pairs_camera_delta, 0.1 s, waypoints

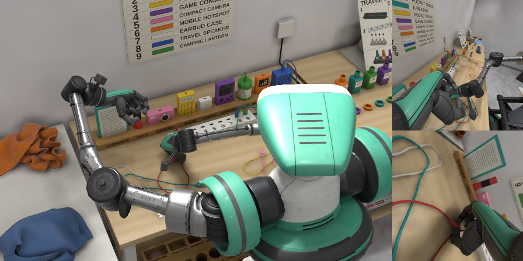R -65 94 1862, 25 50 83, -74 -45 50, 1, tips 18 34 107, 19 53 109, 7 45 63, -10 42 57, -22 41 51. L -158 -35 1611, 63 75 18, -51 58 -64, 12, tips 17 -28 106, 18 -66 108, 6 -43 75, -10 -40 67, -21 -39 60. Base. Camera 1324, 1 -74 -67

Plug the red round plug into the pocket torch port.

R: position x=+1 y=-14 z=-14 grip=-1 thumb thumb_x=+0 thumb_y=+5 thumb_z=-3 index index_x=+2 index_y=-9 index_z=-5 middle middle_x=+0 middle_y=+0 middle_z=+1 ring ring_x=+0 ring_y=+1 ring_z=-1 little little_x=+0 little_y=+0 little_z=+0 | L: position x=-22 y=+3 z=-11 rotation rx=+0.0 ry=+0.0 rz=+0.1 grip=-1 thumb thumb_x=+0 thumb_y=+0 thumb_z=+0 index index_x=+0 index_y=+0 index_z=+0 middle middle_x=+0 middle_y=+0 middle_z=+0 ring ring_x=+0 ring_y=+0 ring_z=-1 little little_x=+0 little_y=+0 little_z=+0
